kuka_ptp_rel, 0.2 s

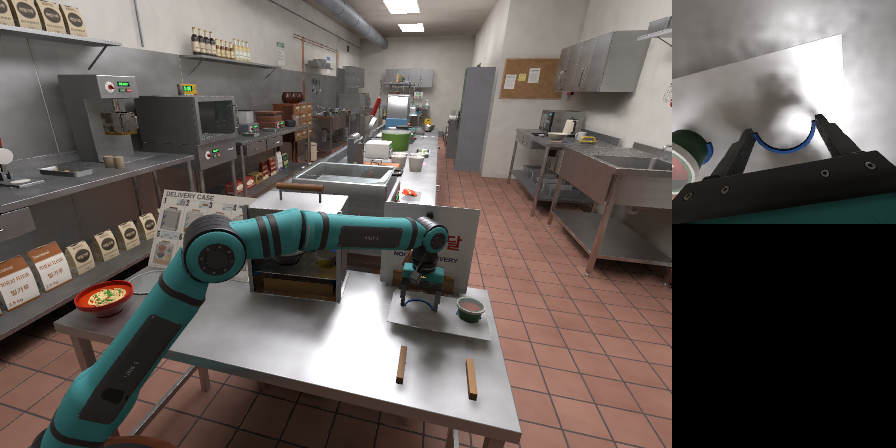R joints 64 34 66 0 80 -52, 461 -827 45, 0 1 -100, 22 98 1, 83. Base. Camera -412 -630 634, 93 5 -36, 6 -100 1

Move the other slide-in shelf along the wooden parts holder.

PTP_REL {A1 1.27, A2 -1.73, A3 2.38, A4 0.00, A5 -0.65, A6 -1.27}
GRIP(73.5)
